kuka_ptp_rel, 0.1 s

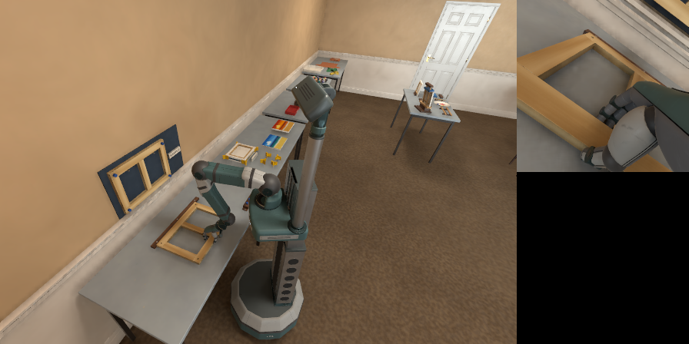R joints 14 78 129 -65 16, 390 -55 19, 7 15 -99, 90 -44 0, 36, tips 16 19 124, 22 69 126, 4 70 125. Torso joints 786. Base. Camera 206 870 1268, -8 -79 -61, -100 7 4

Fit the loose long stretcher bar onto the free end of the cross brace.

PTP_REL {A1 0.00, A2 0.10, A3 0.16, A4 -0.26, A5 0.00}
GRIP(20.9)
SET_thumb({thumb_x -2.1, thumb_y -16.6, thumb_z 8.0})
SET_index({index_x 0.2, index_y 10.5, index_z 4.1})
SET_middle({middle_x 0.3, middle_y 5.1, middle_z 1.7})
